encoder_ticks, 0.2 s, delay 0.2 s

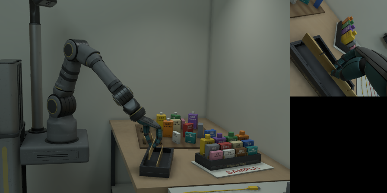R joints 47 15 -5 111 52 30 -84, 404 -312 80, 3 -9 -100, 98 -17 4, 0, tips 13 33 105, 18 46 105, 3 44 106. Torso joints 517. Base. Camera 120 -1564 470, 19 97 -16, 98 -19 2
2582,2223,1994,3315,2645,2384,1094,0,13,33,105,18,46,105,3,44,106,517,0,0,2048

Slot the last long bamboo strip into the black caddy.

2577,2230,1991,3317,2641,2367,1111,0,14,38,103,18,44,104,4,41,105,517,0,0,2048
